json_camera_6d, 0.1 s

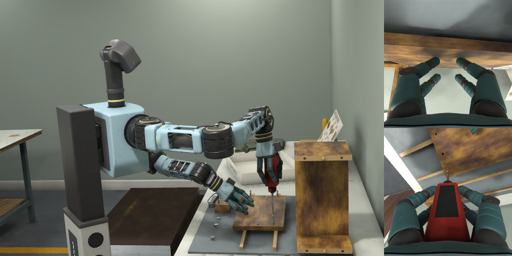R 281 174 1891, 21 97 10, 49 -20 85, 35, tips 19 -27 129, 19 24 129, -19 25 130, -19 -25 130. L 212 296 2054, 82 57 5, 8 -20 98, 29, tips 19 22 131, 19 -22 131, -19 -22 131, -19 22 131. Base. Camera 770, -6 -98 -20
{"right": {"position": [0.281, 0.174, 1.891], "rotation": [-0.848, 0.129, 0.514, 0.486, -0.197, 0.851], "gripper": 0.035, "thumb": [0.019, -0.027, 0.129], "index": [0.019, 0.024, 0.129], "middle": [-0.019, 0.025, 0.130], "ring": [-0.019, -0.025, 0.130]}, "left": {"position": [0.212, 0.296, 2.054], "rotation": [-0.568, 0.797, 0.207, 0.078, -0.199, 0.977], "gripper": 0.029, "thumb": [0.019, 0.022, 0.131], "index": [0.019, -0.022, 0.131], "middle": [-0.019, -0.022, 0.131], "ring": [-0.019, 0.022, 0.131]}, "base": [0.000, 0.000, 0.000]}

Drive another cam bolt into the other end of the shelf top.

{"right": {"position": [0.283, 0.182, 1.892], "rotation": [-0.848, 0.128, 0.514, 0.486, -0.195, 0.852], "gripper": 0.020, "thumb": [0.019, 0.004, 0.115], "index": [0.019, -0.020, 0.101], "middle": [-0.019, -0.020, 0.102], "ring": [-0.018, 0.020, 0.102]}, "left": {"position": [0.214, 0.305, 2.057], "rotation": [-0.575, 0.792, 0.203, 0.072, -0.199, 0.977], "gripper": 0.034, "thumb": [0.021, 0.025, 0.131], "index": [0.019, -0.025, 0.132], "middle": [-0.019, -0.022, 0.131], "ring": [-0.019, 0.022, 0.131]}, "base": [0.000, 0.000, 0.000]}
